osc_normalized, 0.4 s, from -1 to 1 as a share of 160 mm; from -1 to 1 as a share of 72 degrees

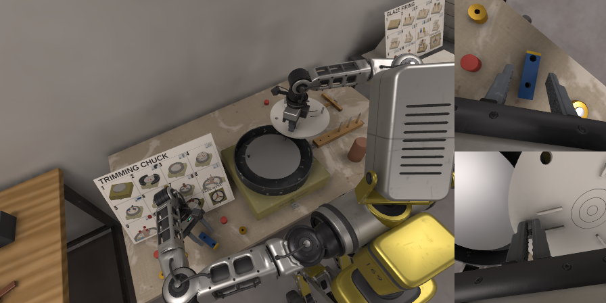R 434 -18 201, 0 1 -100, 58 -81 -1, 8. L 266 442 48, -52 -28 -81, -48 88 0, 48. Base. Camera -42 385 895, 57 -16 -80, -42 -90 -12

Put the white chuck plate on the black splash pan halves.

[-0.206, 0.471, 0.060, -0.002, 0.001, -0.030, 1.00, 0.000, 0.000, 0.000, 0.000, 0.000, 0.000, 0.13, 0.000, 0.000, 0.000]
